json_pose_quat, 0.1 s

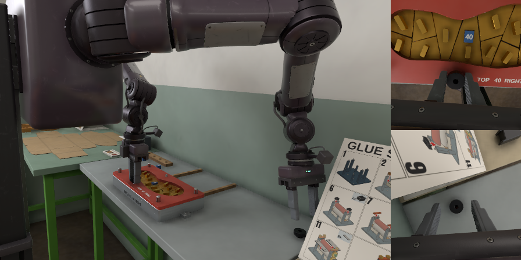R 508 -333 71, -7 -23 -97, -96 27 0, 50. L 271 135 65, -1 0 -100, -6 -100 0, 28. Base. Camera -119 -672 399, 61 77 -19, 79 -62 3
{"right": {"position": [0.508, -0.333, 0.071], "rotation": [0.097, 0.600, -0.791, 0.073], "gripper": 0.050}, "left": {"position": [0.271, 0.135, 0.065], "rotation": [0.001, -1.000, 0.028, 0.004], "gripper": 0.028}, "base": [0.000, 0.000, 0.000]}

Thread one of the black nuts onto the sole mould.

{"right": {"position": [0.508, -0.332, 0.072], "rotation": [0.098, 0.600, -0.791, 0.074]}, "left": {"position": [0.273, 0.135, 0.065], "rotation": [0.002, -0.962, 0.273, -0.001], "gripper": 0.000}}
